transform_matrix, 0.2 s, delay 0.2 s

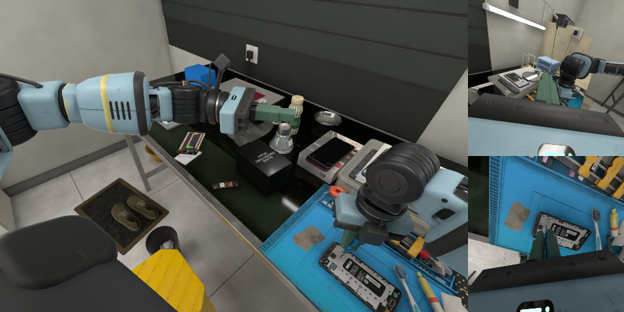R 520 -31 72, 0 1 -100, 32 -95 -1, 7. L 564 161 288, 34 -94 0, -94 -34 0, 0. Base. Camera 201 46 507, 63 41 -66, 55 -84 0
right matrix: 0.946 0.324 0.002 0.520 0.324 -0.946 0.008 -0.031 0.005 -0.007 -1.000 0.072; gripper: 0.007
left matrix: 0.003 -0.940 0.342 0.564 0.005 -0.342 -0.940 0.161 1.000 0.005 0.004 0.288; gripper: 0.000
base: 0.000 0.000 0.000

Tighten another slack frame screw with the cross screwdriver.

right matrix: 0.825 -0.565 -0.005 0.520 -0.565 -0.825 0.007 -0.033 -0.008 -0.003 -1.000 0.070; gripper: 0.005
